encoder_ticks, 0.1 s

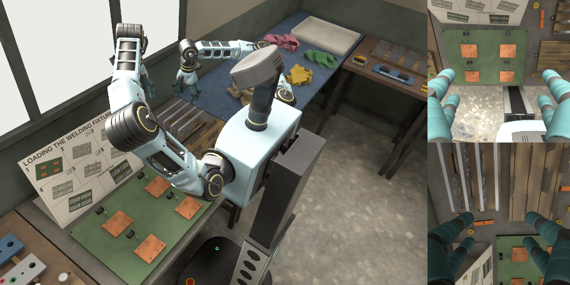R joints 103 49 -95 101 -80 94 52, 476 -203 257, -1 0 -100, -100 0 1, 62, tips 19 -38 131, 19 40 132, -19 40 132, -19 -40 132. L joints 153 31 -122 91 -40 98 -42, 414 149 465, 0 1 -100, 0 -100 -1, 105, tips 19 60 131, 19 -60 131, -19 -60 131, -19 61 131. Torso joints 765. Base. Camera -224 728 1139, 35 -62 -70, -81 -58 10
3222,2606,970,3196,1138,3114,2638,62,19,-38,131,19,40,132,-19,40,132,-19,-40,132,3786,2402,659,3082,1594,3162,1568,105,19,60,131,19,-60,131,-19,-60,131,-19,61,131,765,0,0,2048

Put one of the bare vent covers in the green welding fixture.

3197,2583,958,3126,1112,3090,2588,42,19,-26,131,19,29,132,-19,29,132,-19,-29,132,3741,2412,681,3155,1564,3097,1623,105,19,61,131,19,-61,131,-19,-61,131,-19,61,131,766,0,0,2048
